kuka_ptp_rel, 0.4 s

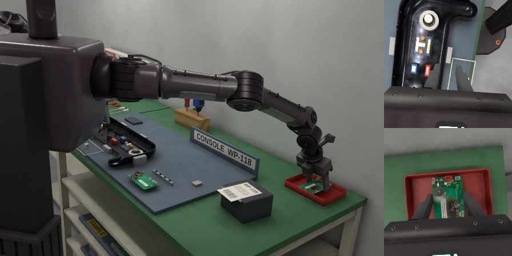R joints 82 80 -117 50 -37 12 113, 430 -776 29, 32 -27 -91, -65 -76 0, 60. L joints 106 22 -119 83 -59 35 29, 509 53 131, -20 -28 -94, -81 59 0, 30. Torso joints 772. Base. Camera -882 -597 664, 92 19 -34, 22 -97 4

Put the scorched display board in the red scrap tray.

R: PTP_REL {A1 -1.60, A2 -0.85, A3 -0.12, A4 -0.80, A5 1.43, A6 0.63, A7 1.04}
R: GRIP(55.6)
